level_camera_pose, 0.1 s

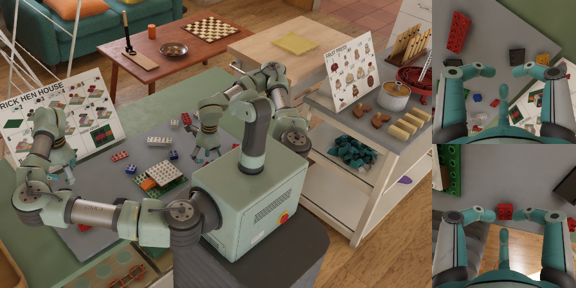R 26 1069 1148, 0 100 0, 86 0 51, 32, tips 0 -24 133, 21 12 133, -21 12 132. L -440 999 960, 1 100 0, -98 1 -20, 32, tips 0 24 132, 21 -12 132, -21 -12 133. Base. Camera 1965, 4 65 76, 100 -6 0
R507767537500600500586500551032t500500500i500500500m500500500 L390750490501600500402501480032t500500500i500500500m500500500 B500500500

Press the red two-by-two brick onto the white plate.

R506767537500600500586500551033 L381752486500600500408500462032t500501500
